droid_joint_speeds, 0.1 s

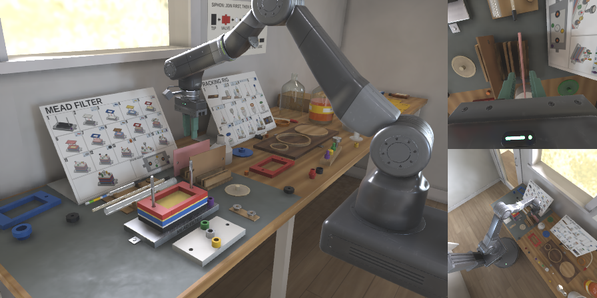R joints -7 55 57 0 68 102, 702 13 146, 0 0 -100, 100 -8 0, 26. Torso joints 445. Base. Camera -80 817 522, 58 -73 -36, -78 -63 3

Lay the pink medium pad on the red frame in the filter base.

[0.03, 0.04, 0.03, 0.00, -0.07, -0.03, 0.76, 0.000, 0.000, 0.000, 0.00]
